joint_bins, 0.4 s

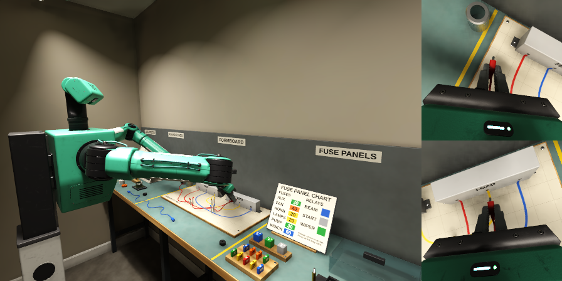R joints 82 44 -101 94 -130 59 -107, 721 -267 72, 54 -7 -84, -14 -99 -1, 12. L joints 99 28 -125 97 -125 60 -76, 692 178 74, 52 17 -84, 31 -95 0, 12. Torso joints 693. Base. Camera -134 -1051 563, 66 74 -13, 74 -67 -3

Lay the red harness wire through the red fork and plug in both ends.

129 123 128 129 133 121 111 0 128 125 128 114 134 94 75 0 128 128 128 128
